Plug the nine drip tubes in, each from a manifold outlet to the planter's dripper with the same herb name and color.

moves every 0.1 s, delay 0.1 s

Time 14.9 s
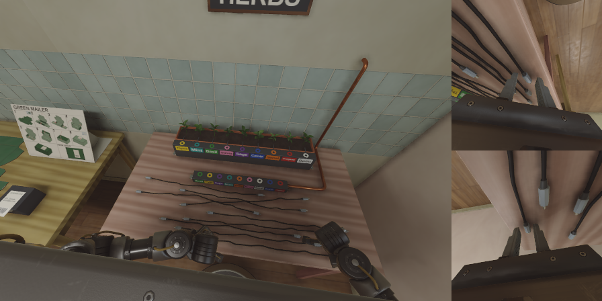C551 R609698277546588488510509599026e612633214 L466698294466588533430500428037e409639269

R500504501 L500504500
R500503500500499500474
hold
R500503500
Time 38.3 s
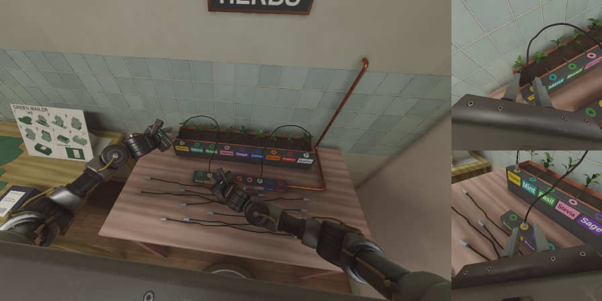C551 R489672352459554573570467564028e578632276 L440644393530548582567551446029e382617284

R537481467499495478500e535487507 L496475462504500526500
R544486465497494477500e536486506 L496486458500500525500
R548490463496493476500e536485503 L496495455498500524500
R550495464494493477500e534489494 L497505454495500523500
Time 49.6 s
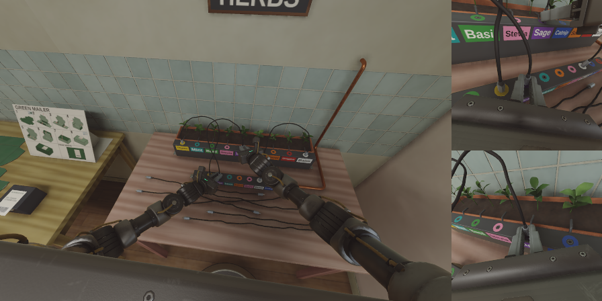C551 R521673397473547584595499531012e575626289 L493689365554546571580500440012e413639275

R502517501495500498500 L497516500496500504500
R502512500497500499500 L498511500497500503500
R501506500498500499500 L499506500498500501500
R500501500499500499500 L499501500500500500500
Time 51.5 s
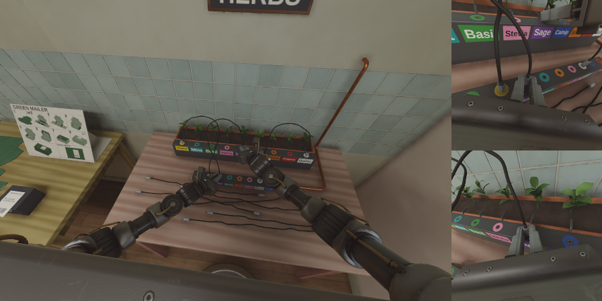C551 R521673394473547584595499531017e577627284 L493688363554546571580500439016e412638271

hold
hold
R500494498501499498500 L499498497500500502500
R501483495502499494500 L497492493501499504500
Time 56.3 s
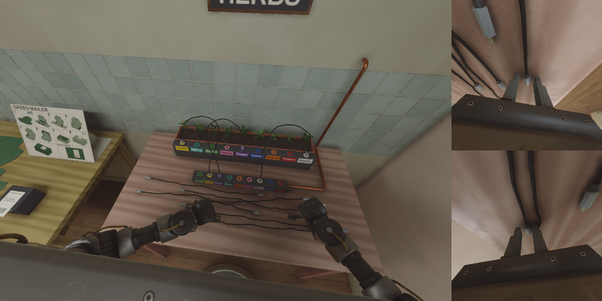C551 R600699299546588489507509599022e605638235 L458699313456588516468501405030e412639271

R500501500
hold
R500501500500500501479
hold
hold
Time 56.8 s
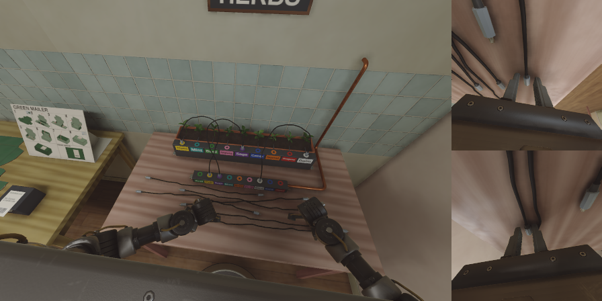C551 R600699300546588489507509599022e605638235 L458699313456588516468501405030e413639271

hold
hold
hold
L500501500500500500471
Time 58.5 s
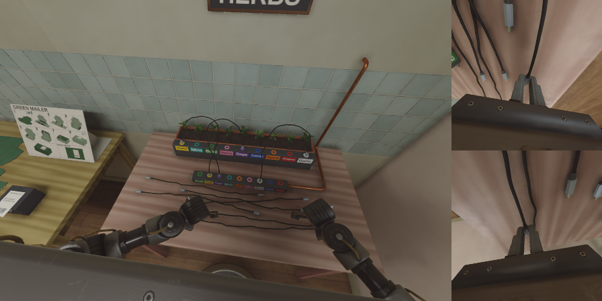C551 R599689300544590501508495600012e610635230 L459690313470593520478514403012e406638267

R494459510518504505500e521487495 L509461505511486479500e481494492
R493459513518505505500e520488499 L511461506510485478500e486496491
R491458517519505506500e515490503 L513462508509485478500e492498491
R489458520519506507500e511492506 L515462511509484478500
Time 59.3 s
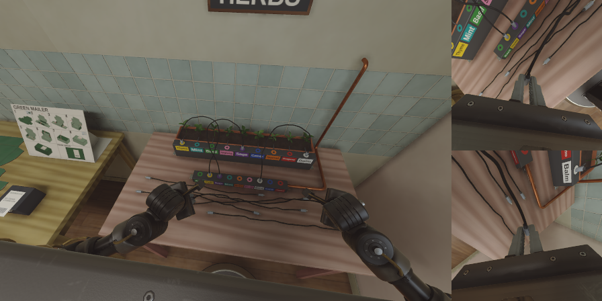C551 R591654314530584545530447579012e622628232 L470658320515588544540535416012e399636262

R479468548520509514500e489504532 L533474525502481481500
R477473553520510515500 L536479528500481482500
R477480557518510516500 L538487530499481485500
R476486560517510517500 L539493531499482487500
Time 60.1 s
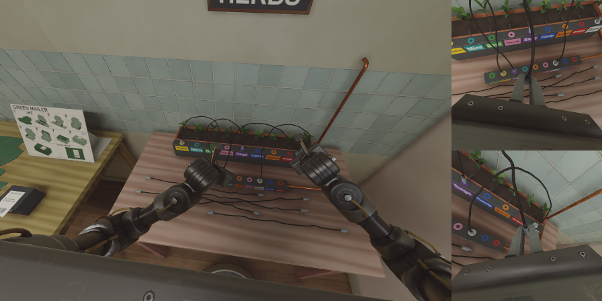C551 R571636360515562577575442532012e614625264 L500646344524578558588508453012e423636283

R481526551509500524500e461519504 L532534526506498493500
R484532544507497524500e469513503 L527541523510503492500
R489536531504494523500 L519542517513507492500
R493536519502492522500 L511540511514510491500
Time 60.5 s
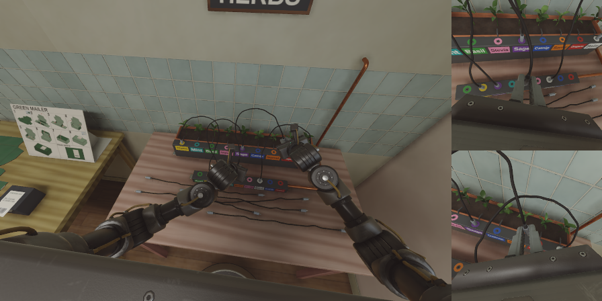C551 R563646383496554584592468524012e600630269 L514660356529570565590502457012e432637284

R497530509500492518500 L505534505512511491500
R499524503499492514500 L501527502510510492500
R500518501499493511500 L499519500508509494500
R500513500499495507500 L498515499506507495500
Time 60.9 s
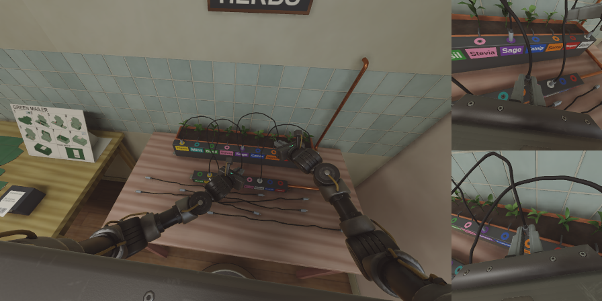C551 R561658389473548583594493534012e597631270 L518674360547553571584500445012e428639279

R500510499500498503500 L498512499
R500508499500499501500 L499509499
R500505499 L500504499501500500500
hold
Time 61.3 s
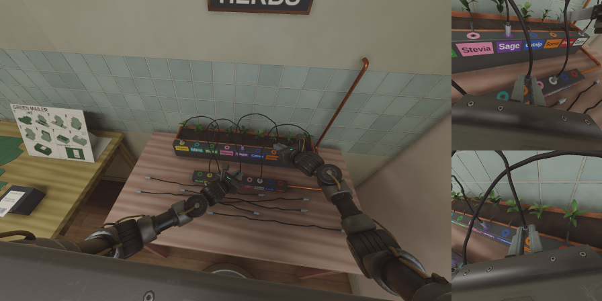C551 R561663389466547582592500539012e598630270 L517679360553547570580499440012e426639278

hold
hold
R500508499 L500508499500501501500
R499516499 L500515499
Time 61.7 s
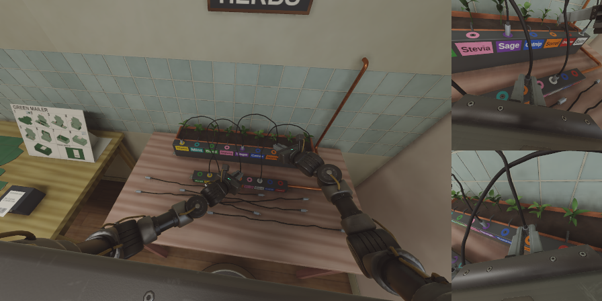C551 R561664389465547581592500539012e597630271 L517680360553547571580500440012e426639277

R499516499 L500514499
R500510499 L500510500
R501507500 L500507500
R500506500499500500500 L499506500499500501500
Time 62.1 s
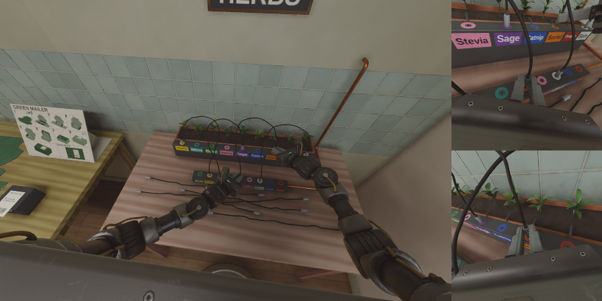C551 R561669389465547581592500539012e596631270 L518685360553547570580500439012e428640277

R500507500 L499506500
R501510499498500499500 L499508500
R501513499497500499500 L499511500498500502500e501499503
R501516500496500499500 L499513500e501499504
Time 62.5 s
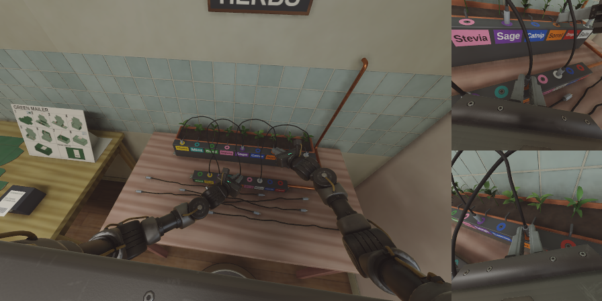C551 R561671390465546582592500539012e596631272 L518687361554547570580500439012e429640278

R501517499495500499500 L498515500496500503500
R502520499 L498517500
R502522499494500498500 L498519500
R502524499 L498520500496500504500
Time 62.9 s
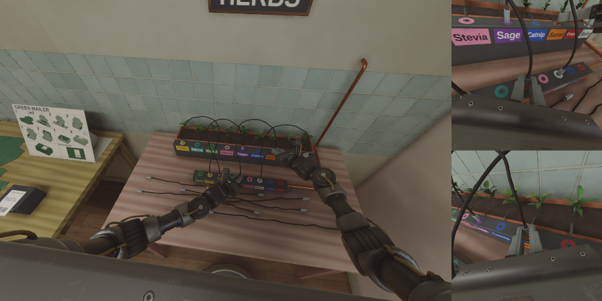C551 R561671391465546582592500539012e595631274 L518687362553547570580500439012e429639280

R502526499 L498522500
R502527499493500498500 L498523500494500504500
R502525499 L497520500
R502526499492500498500 L497521500
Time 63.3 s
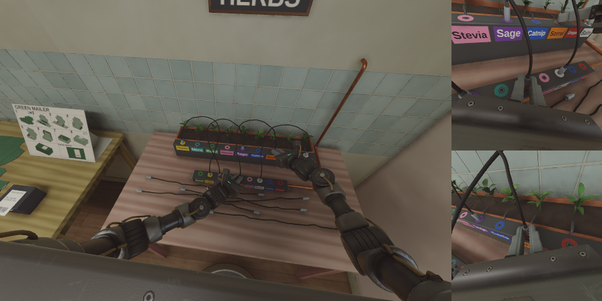C551 R562673392466546582592500539012e595631275 L518688362553547571580500440012e430640281

L498521500495500505500
hold
L498521500494500505500
hold
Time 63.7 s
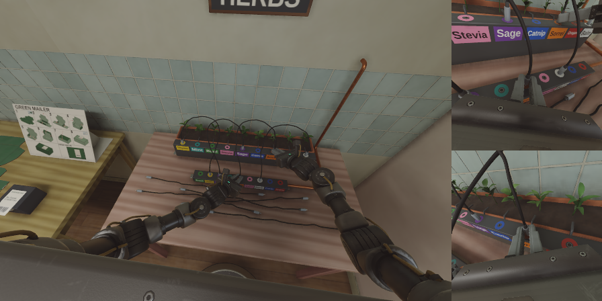C551 R562673392466546582592500539012e595631275 L518688363553547571580500440012e431640281

hold
R502520499494500498500 L498516500496500504500
R501513499496500499500 L498511500497500503500
R501507499498500500500 L499506500498500501500
R500502499499500500500 L499502500499500501500
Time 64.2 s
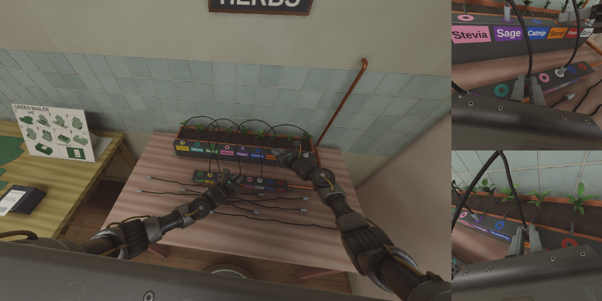C551 R561672390466547582592500539012e595631273 L518688361553547571580500440012e429640279

R500499499500500500500 L499500500500500500500
R500498499 L499499500
hold
hold
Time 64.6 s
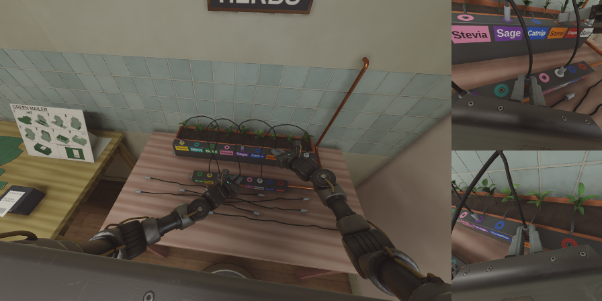C551 R561672389466547582592500539012e595631270 L517688360553547570580500439012e428640277

R500498499501500500515 L499498500500500500521
hold
hold
hold
L500502499
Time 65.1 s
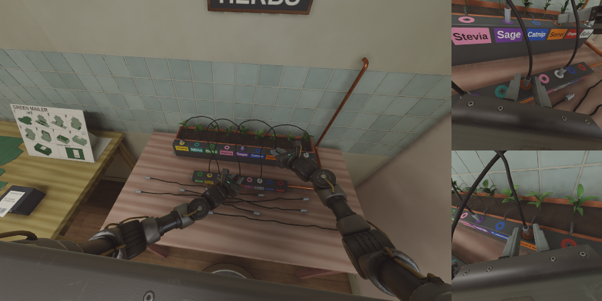C551 R561672389466546582592500539027e595631270 L517687360553547570580500440032e428640277

R500501501
R500496499500500498500 L500498498501500501500
R500486496502501494500 L498493496502500503500
R502474490504502489500 L495486491502501507500
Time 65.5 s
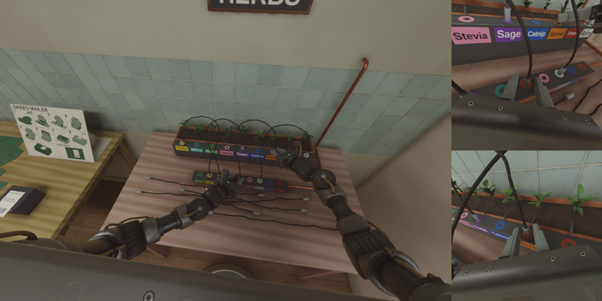C551 R561671389466546582592499539027e595632270 L517687360553547571580501440033e428640277

R504463485505502483500 L493478487503502510500
R507455479504502478500 L490473484504503513500
R512452473502503474500 L488471481503504516500e482496503
R516455467500503472500 L486472478503505518500e482494505
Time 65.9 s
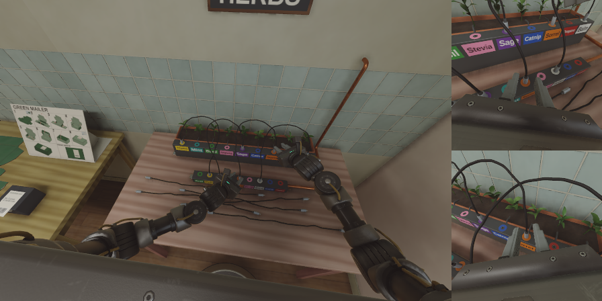C551 R563656383480548586590475535027e600633263 L514679355548551572577515438033e422639276

R521463462497503472500 L484474477502507518500
R526472458492502473500 L483478477501508519500
R530482454488502474500 L482482477500509520500
R534492452485502476500 L481487477499510520500
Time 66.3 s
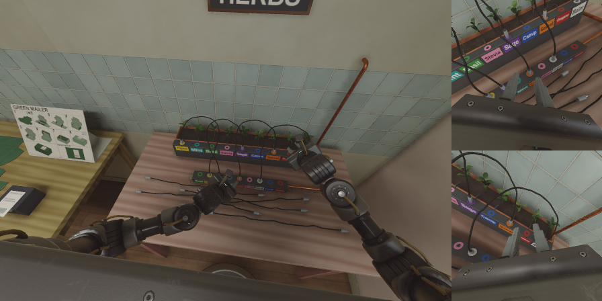C551 R572640367504555584574442535027e612629258 L507667345540561569563536432033e415637279

R538503451482501477500 L481492478498511520500
R539512450480500479500 L481497479497512520500
R539519449478500481500e496511470 L480501480497512520500
R539526451476500484500e500506472 L481506481496512520500
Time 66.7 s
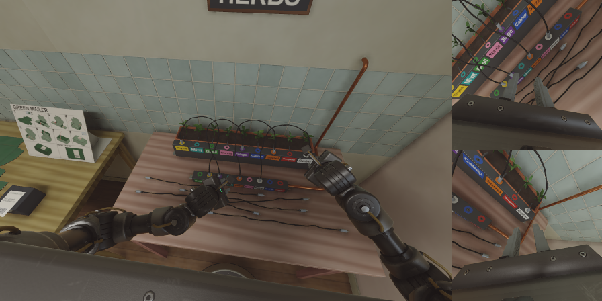C551 R587639346525569568552431550027e615630249 L499663335531573561539549422033e409633284

R540532453475499485500e502504472 L483510482495512520500
R540538454474497487500e501503472 L485514483494512520500
R539541456474497489500 L485516485493512520500
R535543460474496491500 L486519486492511521500e512507493
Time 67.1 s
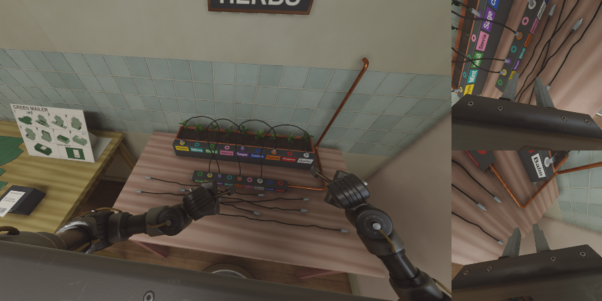C551 R604652325541581542536444574027e616632236 L492667327518584551508550414033e408633282

R533546462473495493500 L486523487491511522500e514505499
R531548466473495495500 L487526490490511522500e518506499
R527546471475494497500 L490529490488510523500
R521542476478494499500 L492528492488509522500
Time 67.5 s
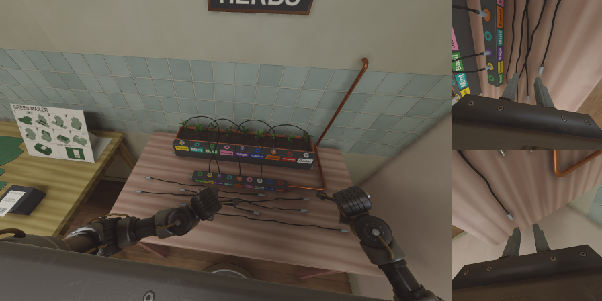C551 R618671309548587512525474593027e614633228 L486677321497593537479536409033e415636279

R514535484482495501500 L495524494489507520500
R509527491486496502500 L496521496490505516500
R505520495490497502500 L498517498492503513500
R503513497493498502500 L498513499494502509500
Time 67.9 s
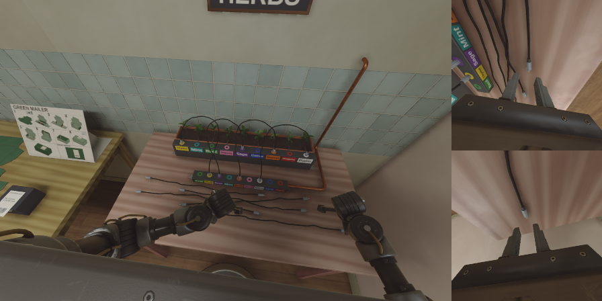C551 R625687301547588491517501599027e609636229 L483688319472593523462511408033e426639279

R501508498496499502500 L499508500495502506500
R500504499498499501500 L500504499497501504500
R500501500
L500500500
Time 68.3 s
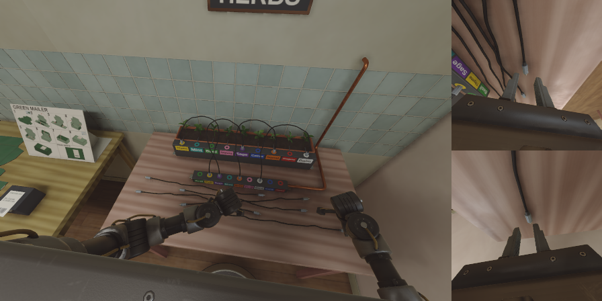C551 R626691300545588485514509599027e607637231 L483692318463591517459500409033e432639280

hold
hold
R499503502500499500500 L501504502501502502500
R499506504500498500500 L502507504503503504500
R499508504500498500500 L502507505503503504500
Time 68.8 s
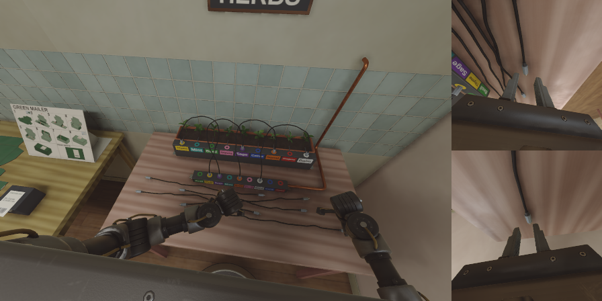C551 R626692301545588486514509599027e607637231 L483692319461591517458499409033e432639280

R499508503 L501507504
R499509501 L501509501
R500510500 L500511499500500500500
R500509499 L500509499
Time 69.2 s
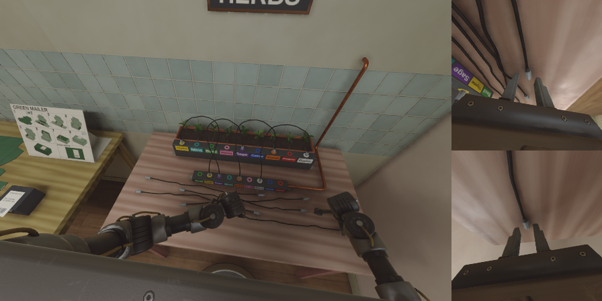C551 R626696302546588486512509599027e607637232 L483696320459589521455500411033e434638281

R500507500 L500507500
R500505501 L500505501
R500503500 L500503501
L500502500
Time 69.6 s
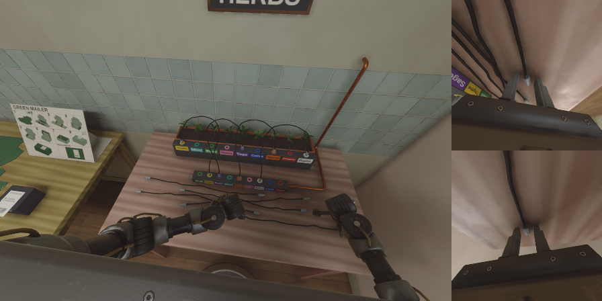C551 R626699302546588487512509599026e607637233 L483699320458589521455500411033e435639281

hold
hold
R500502500500499500474
hold
hold
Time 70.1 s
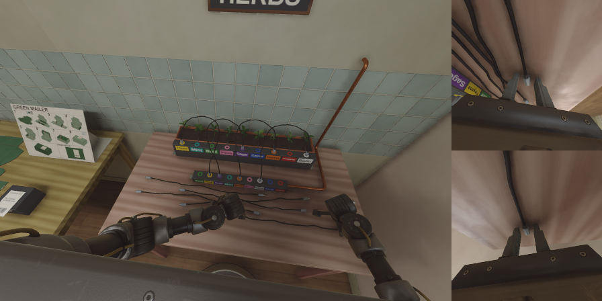C551 R626699302546588487512508599026e608637233 L484699320458588521455500411032e435639281

R499501499
hold
hold
L500502500500500500468
hold
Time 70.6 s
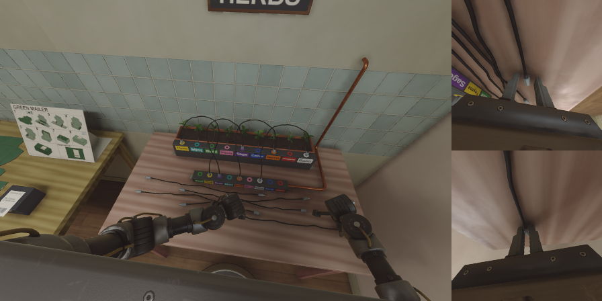C551 R626699302546588488511508599011e608637233 L483699320458588521455500411032e435639281

hold
hold
hold
hold
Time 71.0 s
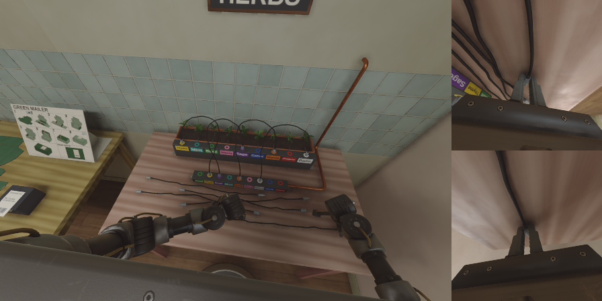C551 R626699302546588488511508599011e608637233 L484699320458588521455500411012e435639281

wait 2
R499494500503502500500 L499495500501498495500
R499486500508504500500 L500487499503496491500
R498476500513506500500 L501477499504493486500
R496469500517507501500 L502469498505491482500
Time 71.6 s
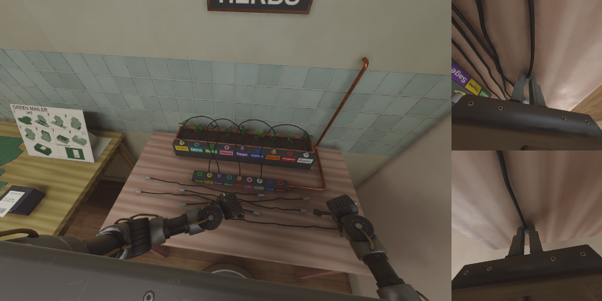C551 R625696301546588491514503599011e608636230 L483697319464591522458505409012e431639280

R494463500520509502500 L503463499507489479500
R493460502522510502500 L504460500508487477500
R492460504522510503500 L506459503507486476500e479499492
R490460506522511504500 L508459505507485477500e483498494
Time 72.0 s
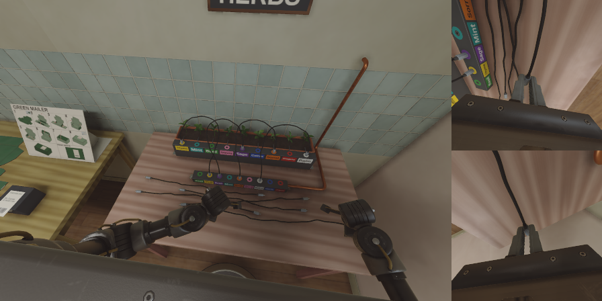C551 R623681302543589511527475593011e609635219 L485681320489596527478524406012e421639276

R487461508521511505500 L510459508508484477500e488498498
R485461510521511507500e505496492 L512458510508484477500
R483463512521512509500e501499496 L514458513508483478500
R480464513520513510500 L516458518508482479500
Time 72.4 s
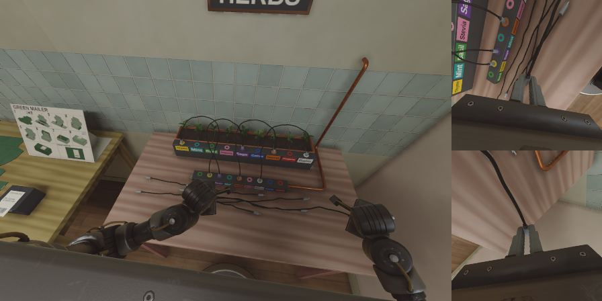C551 R618664305540586533544451575011e611633213 L489663322514591538510537408012e415639274

R477467516518513511500 L519461522508483481500
R475471519517513513500 L521464524508483483500
R473477521515512514500 L522469526507484486500
R472481522513512514500 L523473529506484487500
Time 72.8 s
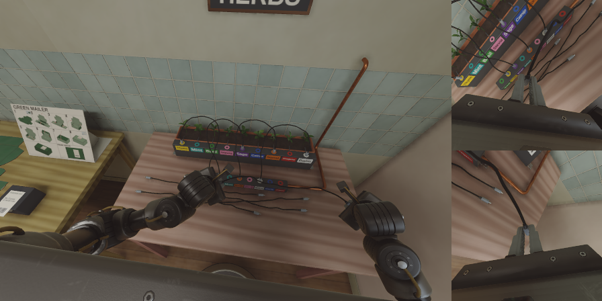C551 R608649312534580549566443549011e611634216 L497646331526580555545540420012e414633287

R467484525513513517500 L527475534507483488500
R463489529512514519500 L531477540507483490500
R459496533511515521500 L535482545507484492500
R457502536510514521500 L537490548507485494500
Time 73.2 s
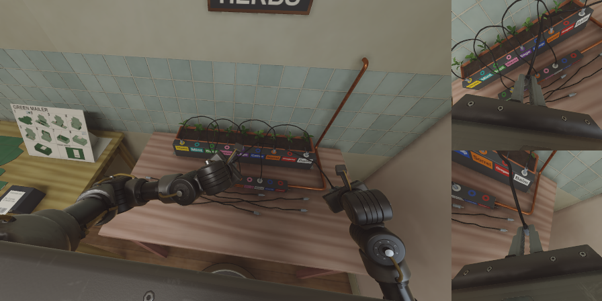C551 R594642323525577558586455523011e603639228 L508635347523568569569538439012e422620308

R455510536508512521500 L537497551507488496500
R455517536507510520500 L537504550506491496500
R456526535508506518500 L535513548505495496500
R459533534508502516500 L534522547504500494500
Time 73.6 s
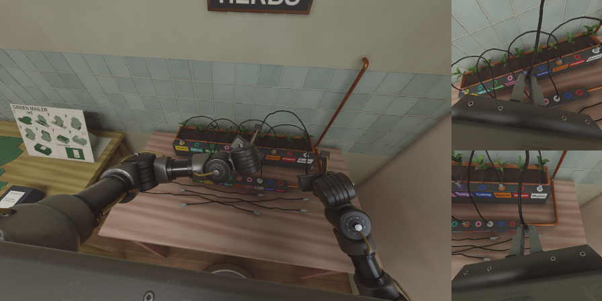C551 R575646338513576564598482501011e596640240 L524633368514560579582538457012e440609319

R464540530509496514500 L531530543502505491500
R467544526512490511500 L526537536501510488500
R477541518514485506500e502501488 L517538524499513485500
R485537511514482503500e512497490 L510536515497514483500
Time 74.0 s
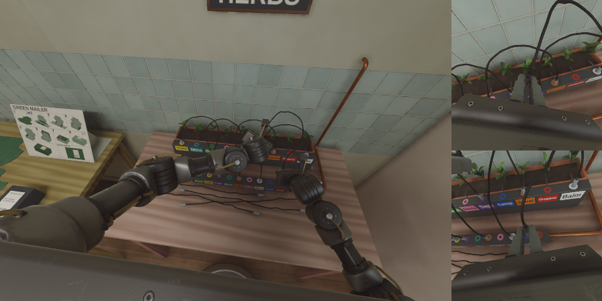C551 R559662352495568574600502504011e594641242 L538645387525554580584530454012e452612315

R492532506513482502500e516495493 L506532508496513483500
R497525502512484501500 L503527503495512485500
R501519500509486500500 L500521500496509488500
R501514499507489499500 L498515498497507492500
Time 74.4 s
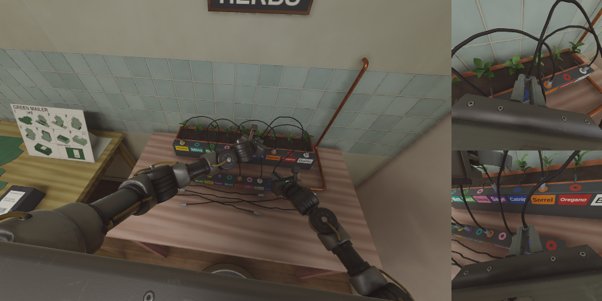C551 R554675356474552581596503529011e599639240 L542658392551549570578508438012e449617311

R501510499 L499511498498504496500
R500508499 L499508499
L500505499
hold
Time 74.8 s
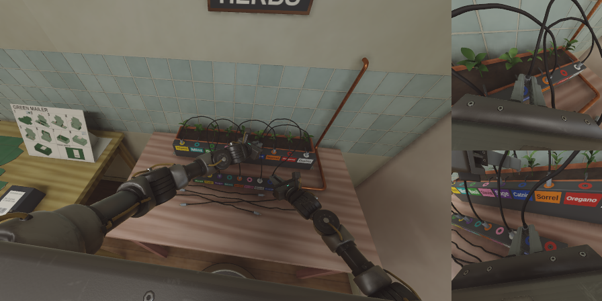C551 R554680356466547582592500538011e602638240 L541663392559547566574500433012e449618310

hold
hold
R500507499500499500500 L500508499
R500514499 L500515499
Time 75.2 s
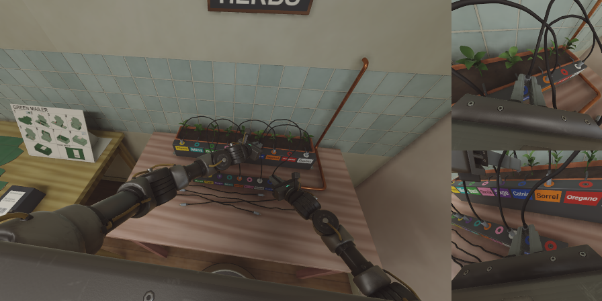C551 R554681356466547581592500538011e602638240 L541664392559547566574500433012e449618310

R500514499 L500514499
R500510500 L500509500
R500507500 L500507500
R500505500 L500506500
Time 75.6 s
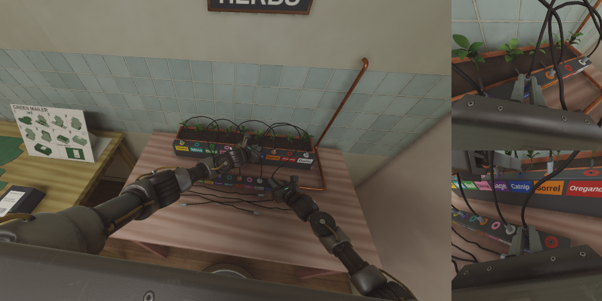C551 R554686355465547581592500539011e600639241 L541670392559547566574500433012e452619309

R501507499499500500500 L499507500499500500500
R501510499498500499500 L498510500498500501500
R502512499497500499500 L498512501498500502500
R502514499496500499500 L498515501498499503500
